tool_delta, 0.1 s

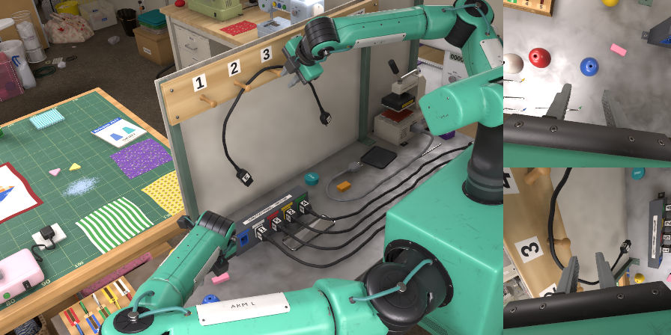R 38 626 1254, -39 75 54, 45 66 -60, 26. L -196 931 842, -21 94 27, 78 -1 63, 48. Base. Camera 1127, -6 59 81, 100 10 0

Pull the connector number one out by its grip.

R509550485492499498500 L500500501 B500500500
